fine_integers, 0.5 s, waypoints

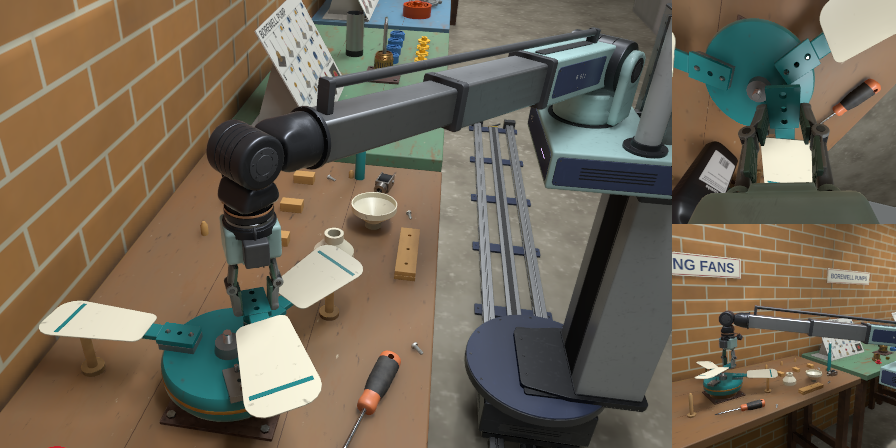R 638 790 1042, 0 -1 -100, -90 -44 0, 37. Base. Camera 437 1435 1601, 11 -83 -54, -99 -15 2
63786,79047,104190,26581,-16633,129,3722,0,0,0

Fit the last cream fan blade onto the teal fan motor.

63571,80645,104490,27018,-16031,35,2740,0,0,0
